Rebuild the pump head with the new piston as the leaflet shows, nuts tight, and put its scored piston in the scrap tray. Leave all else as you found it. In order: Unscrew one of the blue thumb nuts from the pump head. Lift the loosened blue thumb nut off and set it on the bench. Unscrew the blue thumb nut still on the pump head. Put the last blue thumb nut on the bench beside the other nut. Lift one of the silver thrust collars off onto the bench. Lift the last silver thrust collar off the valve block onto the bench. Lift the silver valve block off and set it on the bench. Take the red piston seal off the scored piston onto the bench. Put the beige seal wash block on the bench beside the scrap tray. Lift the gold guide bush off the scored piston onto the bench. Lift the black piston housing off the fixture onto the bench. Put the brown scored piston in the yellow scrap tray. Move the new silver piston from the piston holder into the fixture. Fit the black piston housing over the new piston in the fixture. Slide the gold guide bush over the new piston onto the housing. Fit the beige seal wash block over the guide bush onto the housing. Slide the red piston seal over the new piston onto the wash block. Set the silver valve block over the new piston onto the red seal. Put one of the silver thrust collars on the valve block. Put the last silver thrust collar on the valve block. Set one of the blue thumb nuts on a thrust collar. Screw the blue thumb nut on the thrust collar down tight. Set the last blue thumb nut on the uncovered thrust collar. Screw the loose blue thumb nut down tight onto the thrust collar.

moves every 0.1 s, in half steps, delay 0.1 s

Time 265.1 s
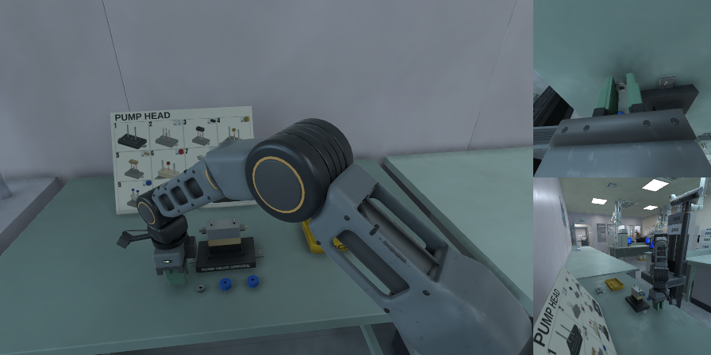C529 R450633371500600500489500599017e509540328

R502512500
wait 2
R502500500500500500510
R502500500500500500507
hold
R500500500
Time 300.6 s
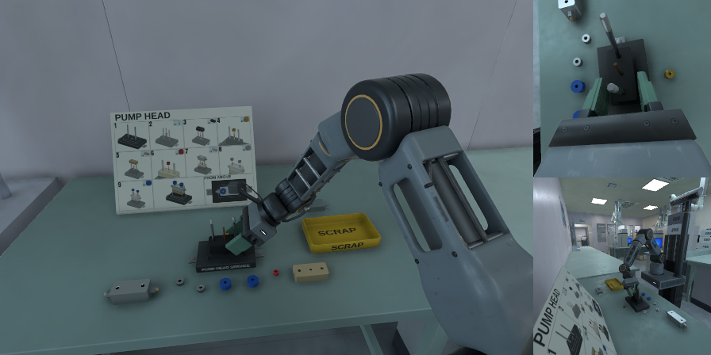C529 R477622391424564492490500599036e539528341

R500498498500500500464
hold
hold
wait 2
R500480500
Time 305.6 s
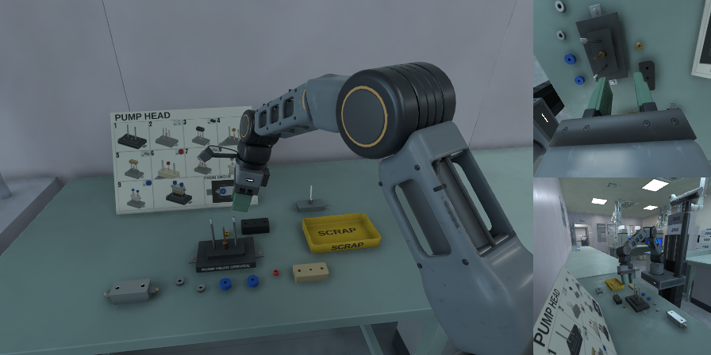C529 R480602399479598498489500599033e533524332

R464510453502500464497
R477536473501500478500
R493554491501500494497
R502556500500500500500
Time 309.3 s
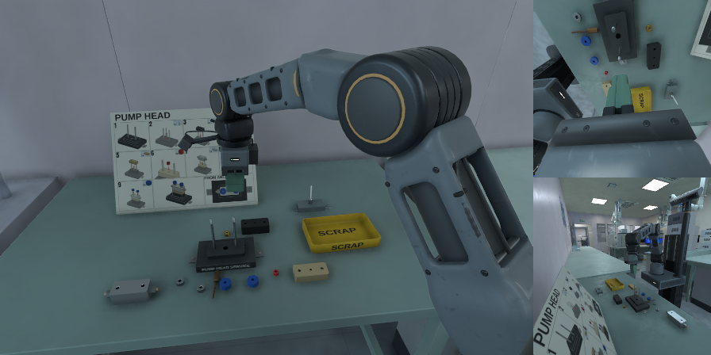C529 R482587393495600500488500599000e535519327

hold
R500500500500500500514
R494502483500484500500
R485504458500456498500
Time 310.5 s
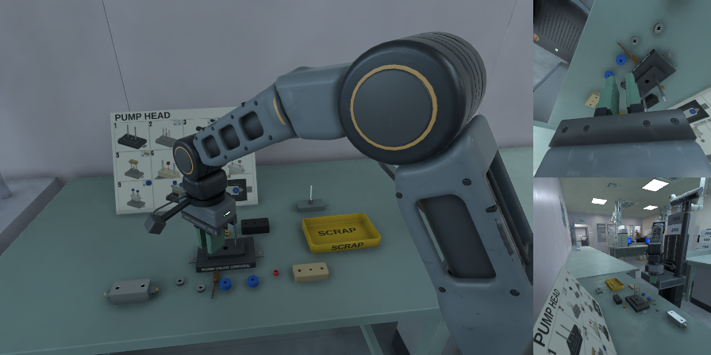C529 R471606362499600498413500549014e529517316

R494586481502434500500
R497566494502436500500
R500540498502452500500
hold
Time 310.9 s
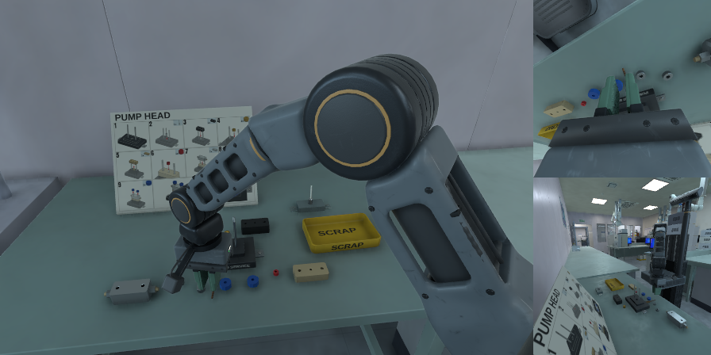C529 R470623359500600500400500504014e523521319

hold
R500498502500500500500
hold
R500500500
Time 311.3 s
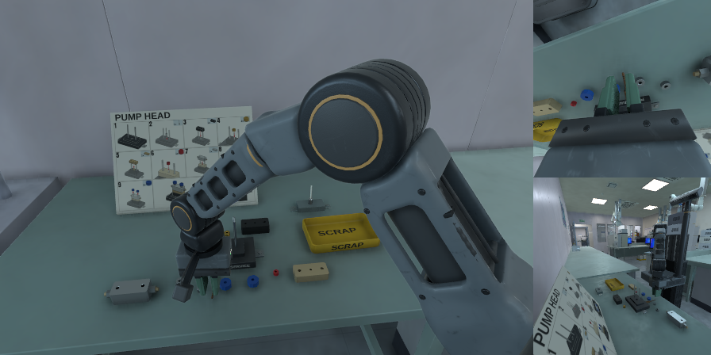C529 R470624359500600500400500499014e523521319

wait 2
R500502500
R500520500
R500538500
R500544500
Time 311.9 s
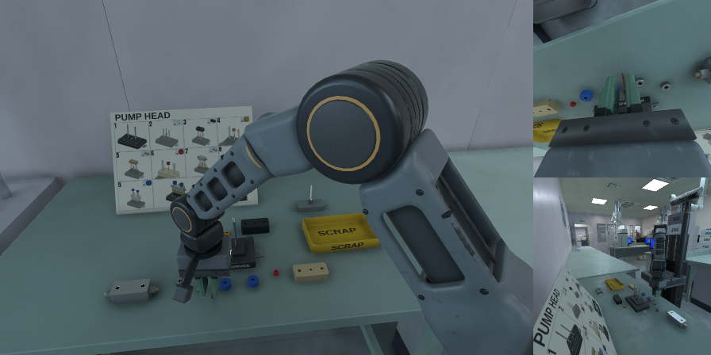C529 R470627358500600500400500499014e522523320

R500538500
R500522500
hold
R500500500
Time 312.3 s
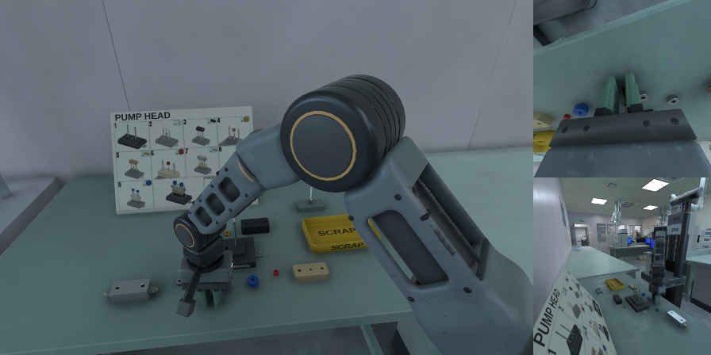C529 R470634358500600500400500499014e519525322

R500500500500500500486
hold
hold
hold
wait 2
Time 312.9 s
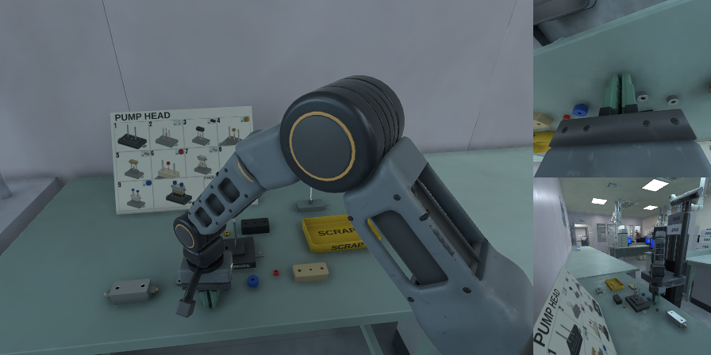C529 R470634358500600500400500499003e519525322

hold
hold
R500482500
R500462500
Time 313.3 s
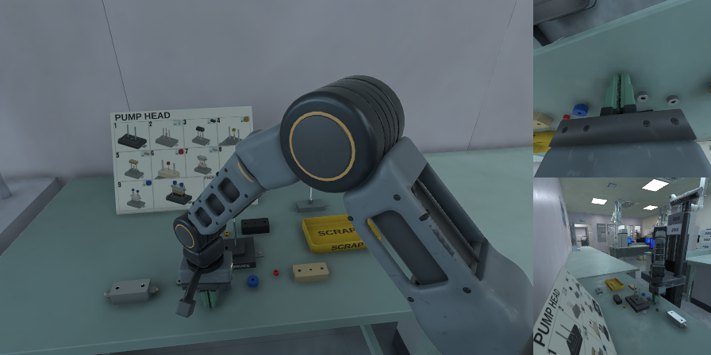C529 R470632359500600500400500499003e520525321

R502450500
R505450505500504500500
R530456522500520500500
R560466540500538500500
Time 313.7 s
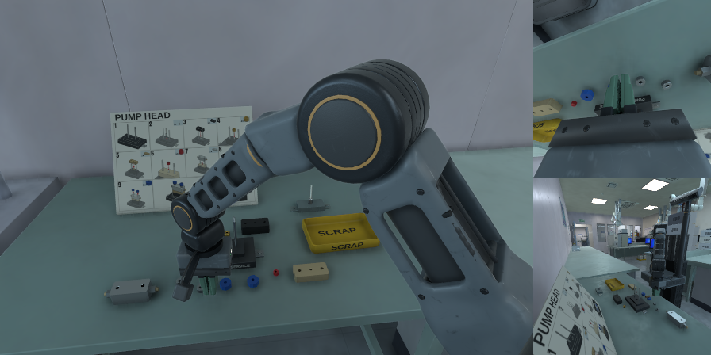C529 R472622360500600500400500505003e525520319

R580478554500546500500
R585486559500548500500
R587492561500548500500
R589494562500548500500
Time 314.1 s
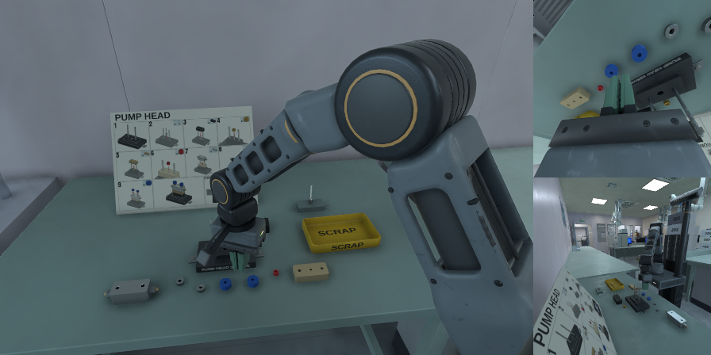C529 R490618373499600500408500540003e535517322

R587496561500548500500
R587498561500548498500
R589498562500548498500
R589500562500546498500
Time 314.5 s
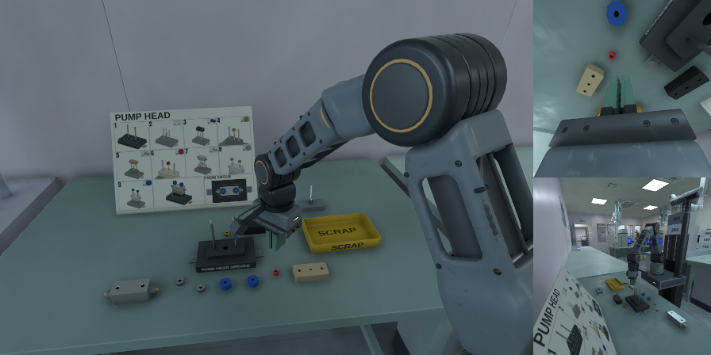C529 R509618386500600500428500570003e542516327

R587500561500546500500
R587502561502546500500
R587504561502548498500
R584506557500548498500
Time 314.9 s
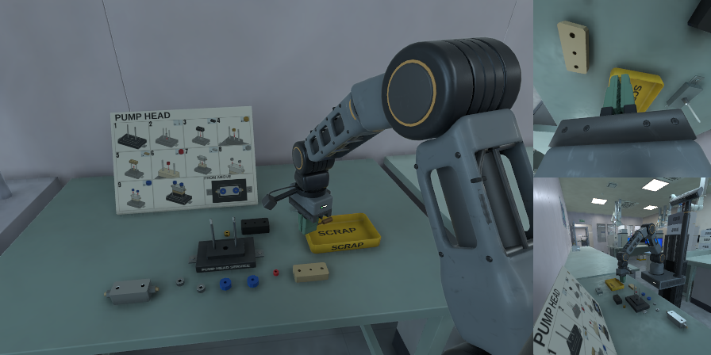C529 R528618399500600500457500590003e549519333

R565510544500548500500
R544510532500544500500
R522506517500526498500
hold
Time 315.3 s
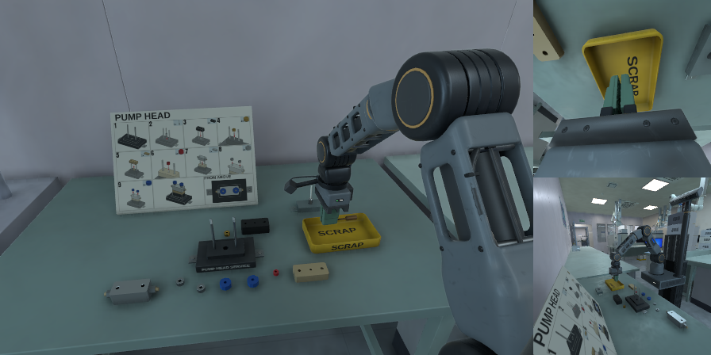C529 R539620406500600500486500599003e553522338

hold
hold
hold
R500520500
R500540500
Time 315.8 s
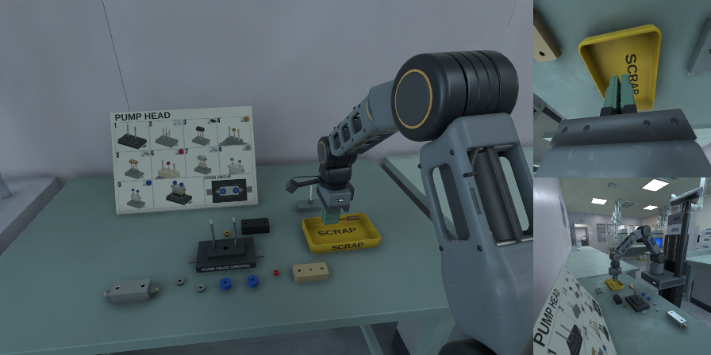C529 R539620406500600500486500599003e553522339

R500550500
R498546500
R498538500
R500524500
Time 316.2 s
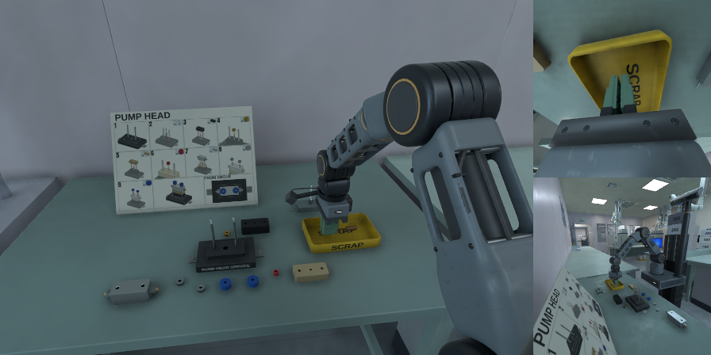C529 R538631406500600500486500599003e552526343

R500512500
hold
hold
R500500500500502502510
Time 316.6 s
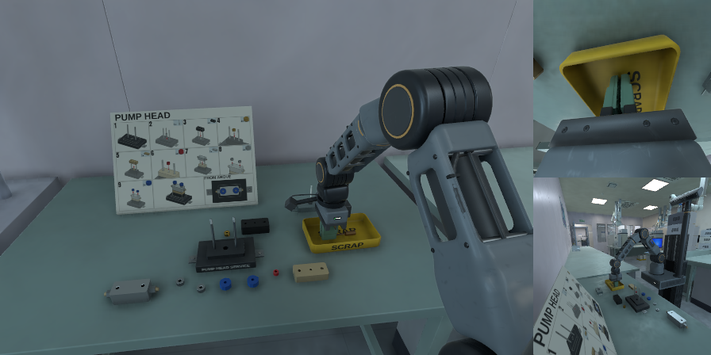C529 R539633406501600500486500599003e551527344

hold
hold
hold
hold
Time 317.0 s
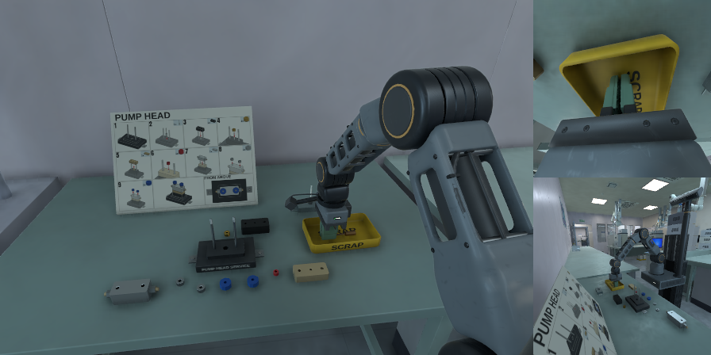C529 R539633406500600500486500599006e552527344

hold
hold
hold
R500484500
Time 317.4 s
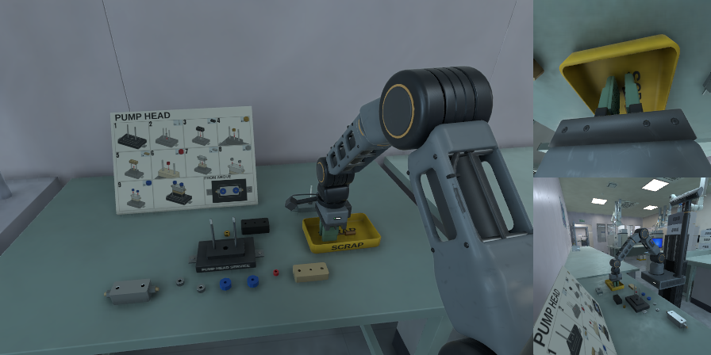C529 R539633406500600500487500599013e552527344

R500464500
R500452500
R500448504500500500523
R495440526
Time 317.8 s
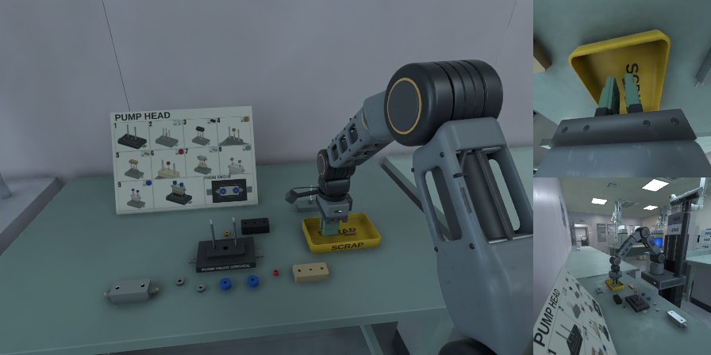C529 R538625407500600500487500599013e552523340

R488436551
R482448576500502500500
R478466594
R475482604500502500500
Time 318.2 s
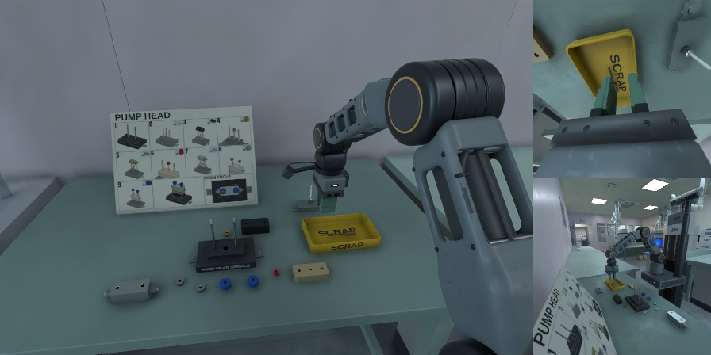C529 R536613419500600500487500599032e551529345

R475494604500502500500
R479504584500502500500
R487510557
R495506528502502500500
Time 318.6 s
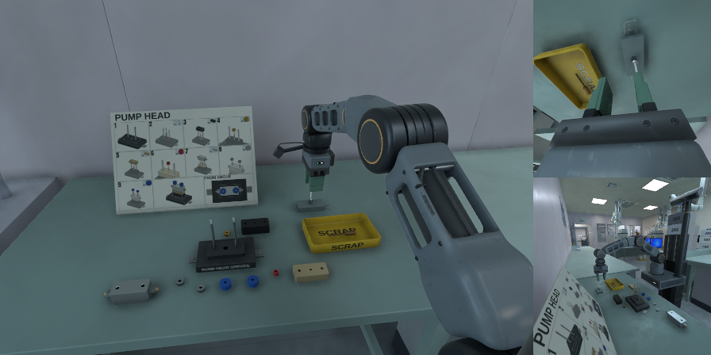C529 R531612439500600499489501599036e548547358

R499502510
hold
hold
hold
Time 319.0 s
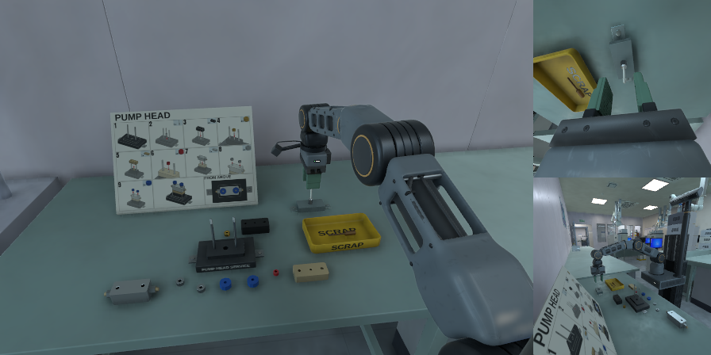C529 R530613441500600500490500599036e548549359

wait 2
R502518502500500500480
R501536504
R501540504
R502532502
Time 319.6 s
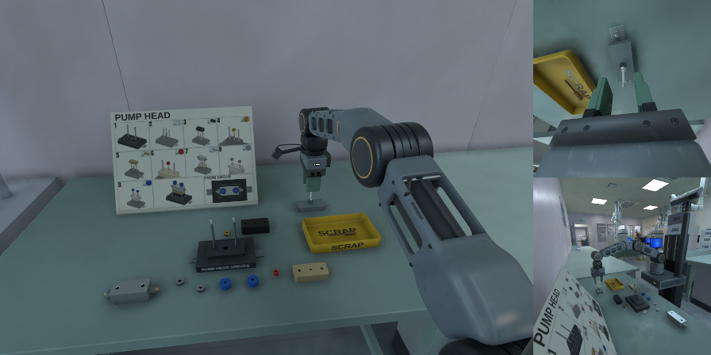C529 R531618441500600500490500599034e548551360

R502518500
hold
hold
R500498500500500500484
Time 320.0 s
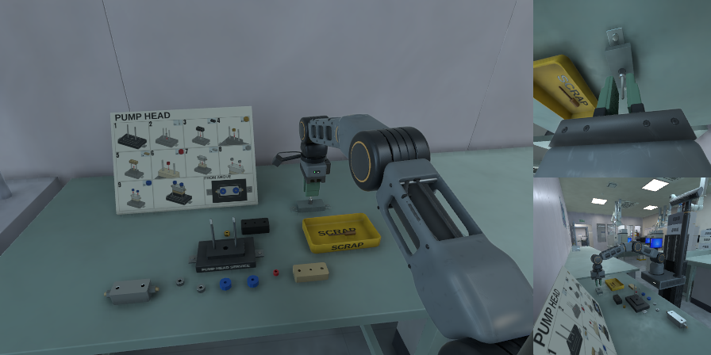C529 R531621442500600500490500599016e548552360

hold
hold
hold
hold
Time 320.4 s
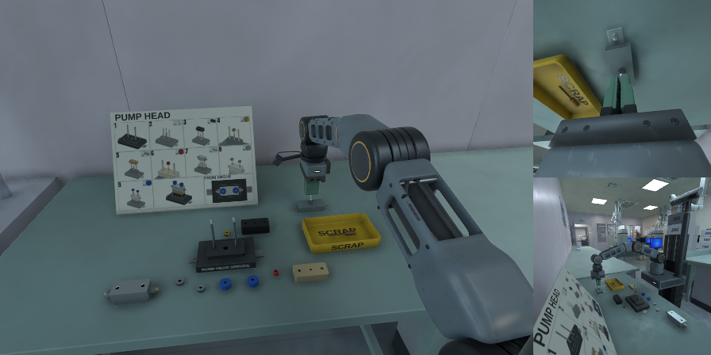C529 R531621442500600500490500599003e548552360

hold
R500480500
R498456498
R489430491
R474418479
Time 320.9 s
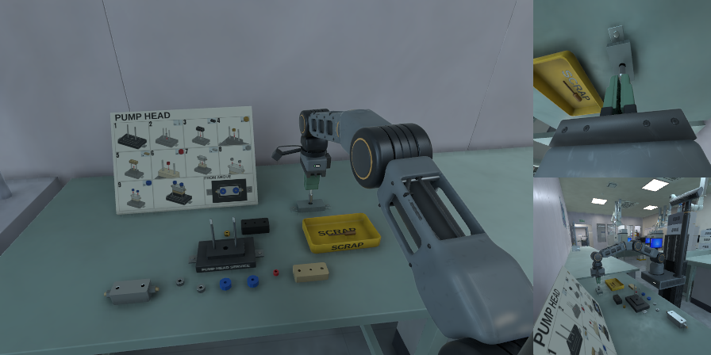C529 R530612441500600500490500599003e548549359

R458422463
R446436449
R435450441
R429460437
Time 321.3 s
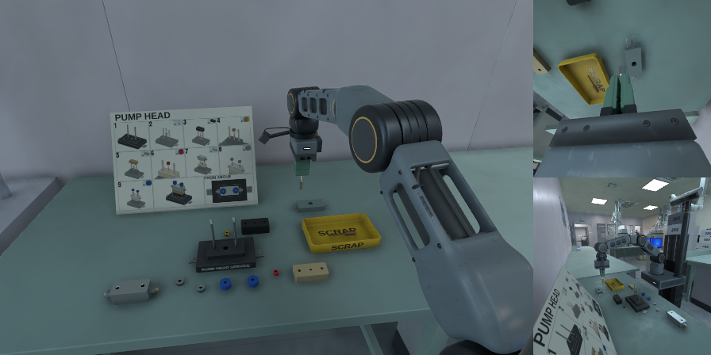C529 R519598431500600500490500599003e544537350

R426468434
R426474434
R424480434
R424484432
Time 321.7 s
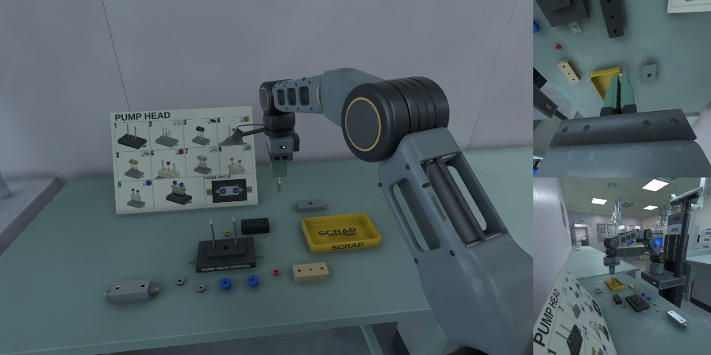C529 R502592417500600500489500599003e538528341

R424488432
R426490432
R424494432
R424496434
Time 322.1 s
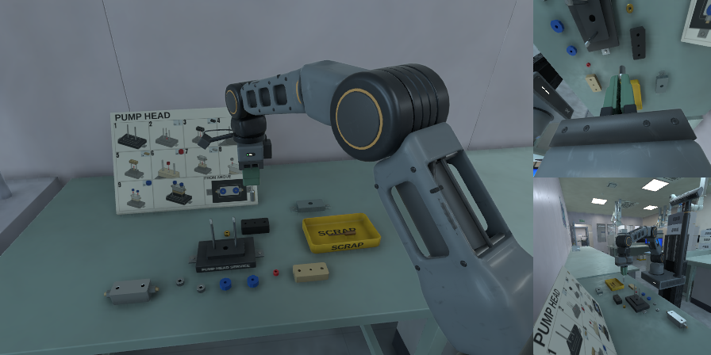C529 R486590402500600501490500599003e533524333

R429502439
R440510448
R466530469
R489550491
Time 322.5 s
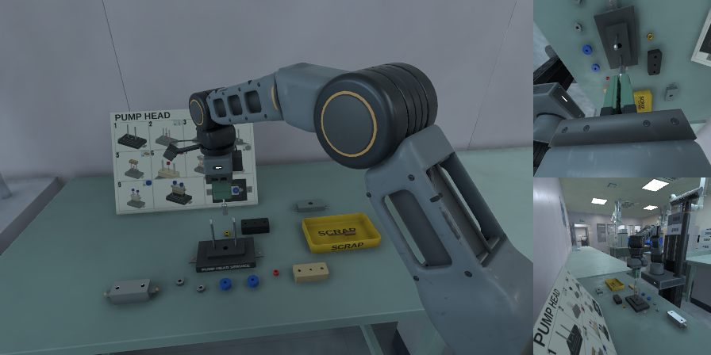C529 R473593391500600501489500599003e528524329

R500556500
R502550500
R500528500
hold
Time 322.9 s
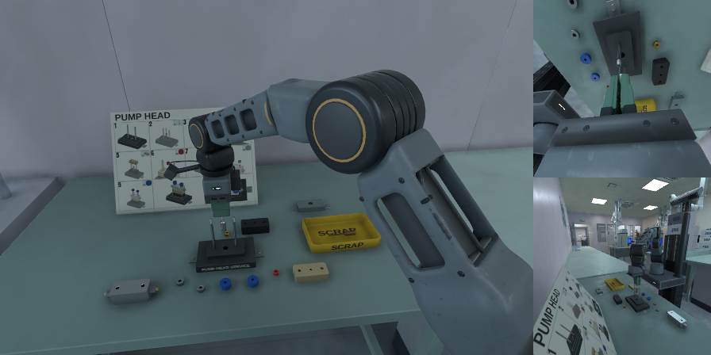C529 R473603391500600500489500599003e527526330

hold
hold
hold
R500520500
R500540500
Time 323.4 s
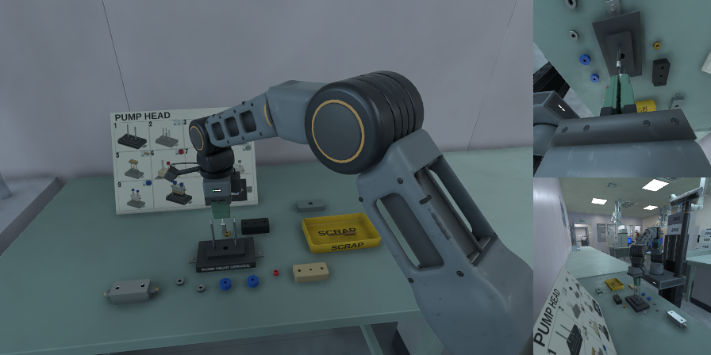C529 R473604391500600500489500599003e527526330

R500550500
R500546500
R502536500
R502526500
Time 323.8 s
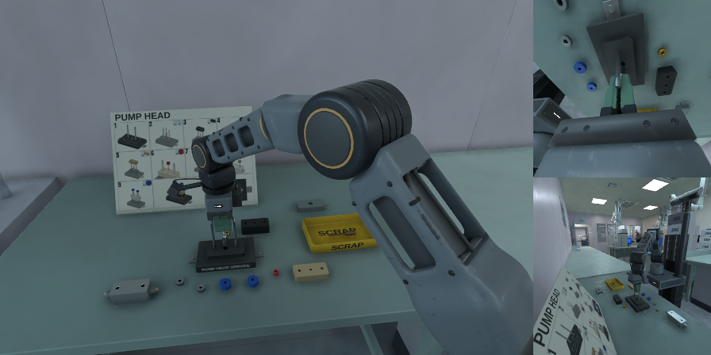C529 R473614391500600500489500599003e525529333

R500520500
R500518500
R500512500
hold
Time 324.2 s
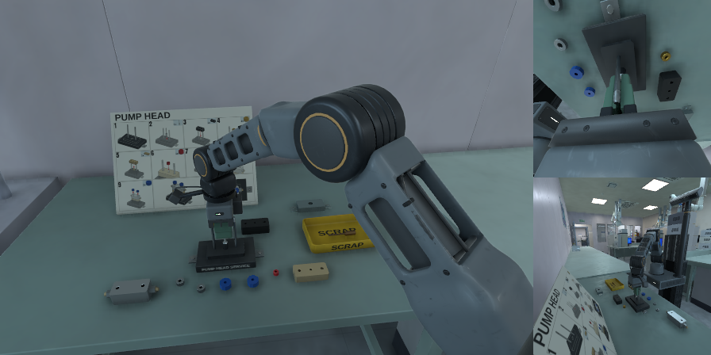C529 R473617391500600500489500599003e524530333

hold
R500502500
R500502500500500500510
hold
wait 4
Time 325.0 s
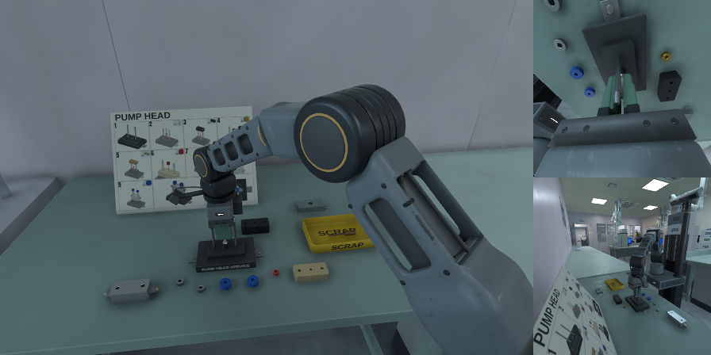C529 R473617391500600500489500599013e524530333

hold
R500498502
hold
hold
hold
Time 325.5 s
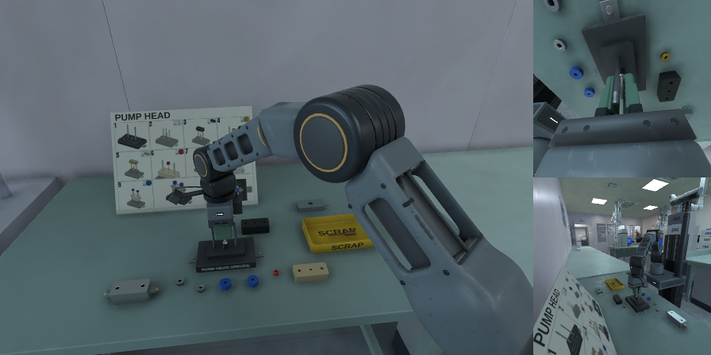C529 R473617391500600500489500599013e524530333

R500474498
R500446498
R502432498
R503434504500500504535
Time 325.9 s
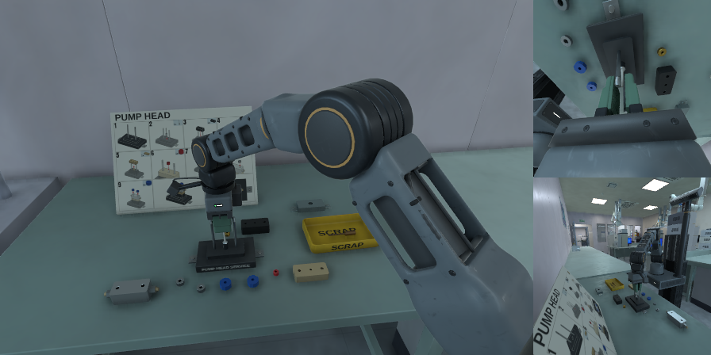C529 R473608391500600500489500599013e526527331

R517448522498500516500
R533466540496500530500
R545488556495500538500
R551502563495500538500
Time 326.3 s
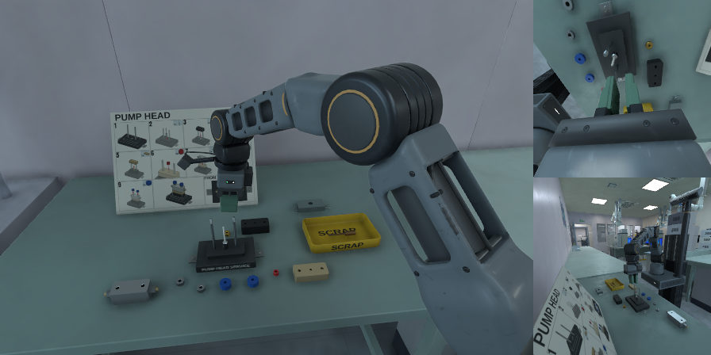C529 R479600399481598498490500599023e534524333

R551518563495500538500
R549530559497500538500
R544542554497500538500
R538554547497500538500
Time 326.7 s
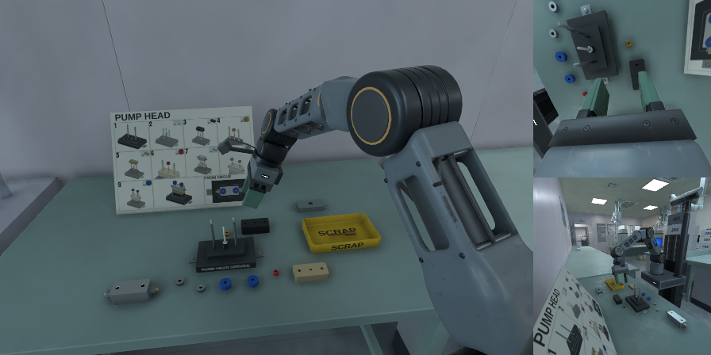C529 R490606411454589495490500599048e542527341

R526564535497500538500
R517566524497500540500
R506554513497500540500
R499536506498500536500
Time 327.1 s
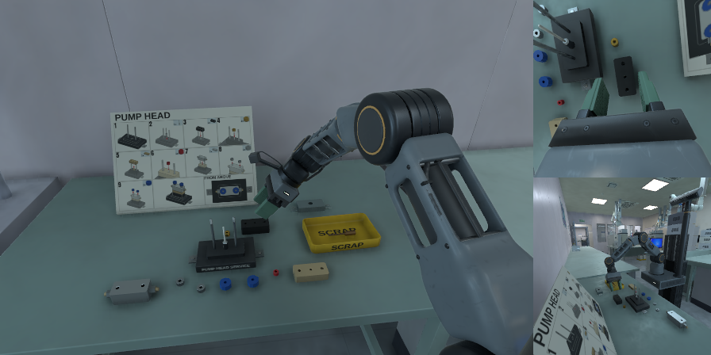C529 R494619417430571493490500599048e547537351

R498518502497500522500
hold
hold
hold
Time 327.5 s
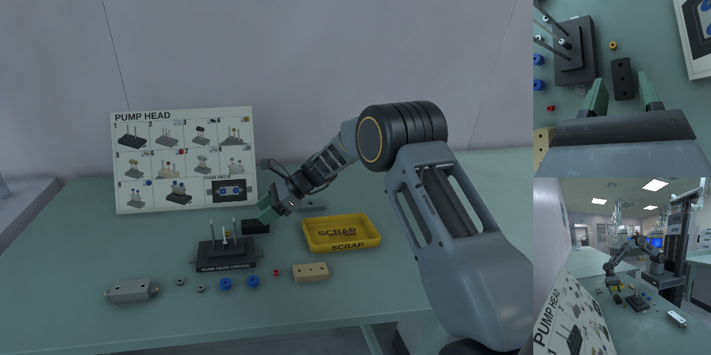C529 R494622417424564492490500599048e548540354

hold
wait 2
R500518498
R498536498
R498540498
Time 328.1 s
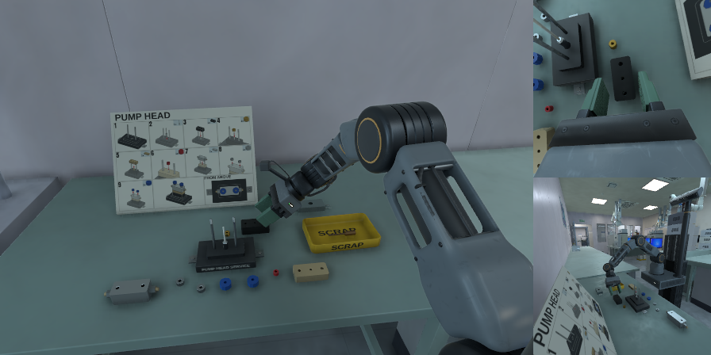C529 R494625417424564492490500599048e547542355

R500532500
R500520500
hold
hold
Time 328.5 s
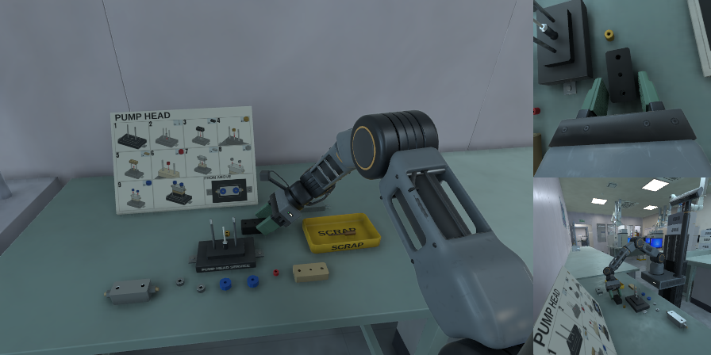C529 R493630417424564492490500599048e547544356

R500498500500500500460
R500500500500500500460
R500500500500500500460
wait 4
R502500500500500500460
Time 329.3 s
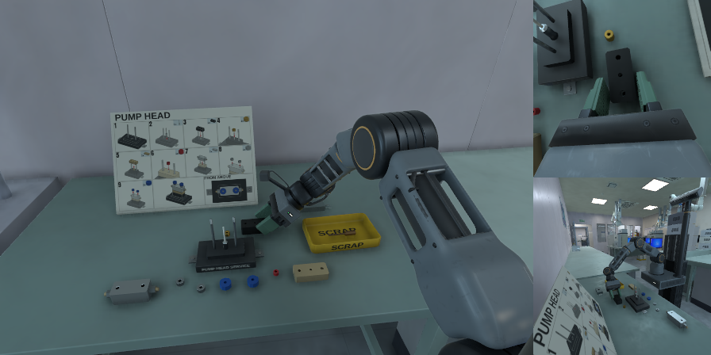C529 R493630417424564492490500599036e547544356

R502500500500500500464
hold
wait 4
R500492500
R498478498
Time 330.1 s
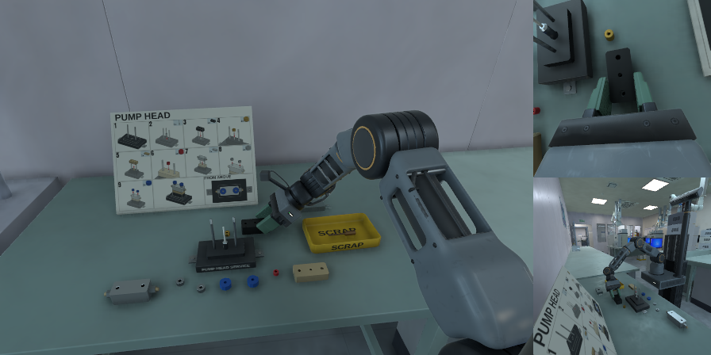C529 R494630417424564492490500599036e547544356

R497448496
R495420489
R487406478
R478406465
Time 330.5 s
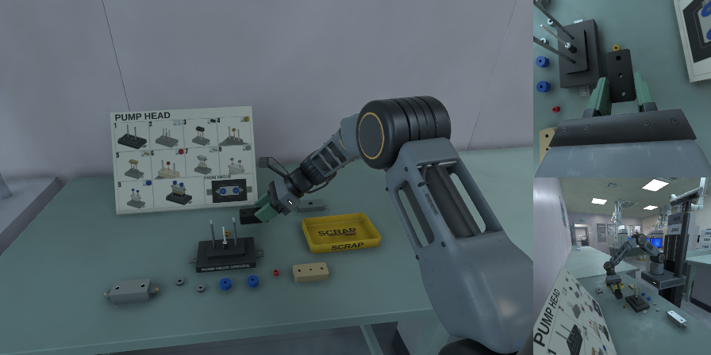C529 R492614414424564492490500599037e548535350

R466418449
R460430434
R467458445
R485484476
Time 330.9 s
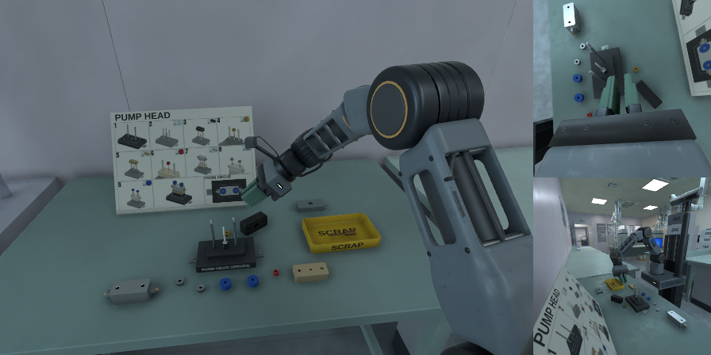C529 R485600403424564493490500600002e546523338

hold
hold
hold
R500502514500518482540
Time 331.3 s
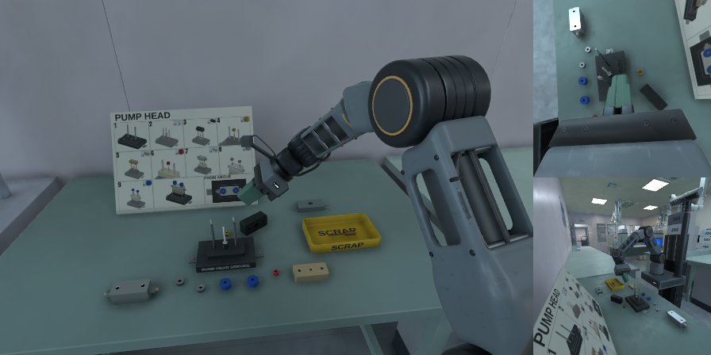C529 R484600402424564492490500599000e546523338

R502506532501534464540
R500512544500540456540
R499520554496542455540
R499530556491542457540
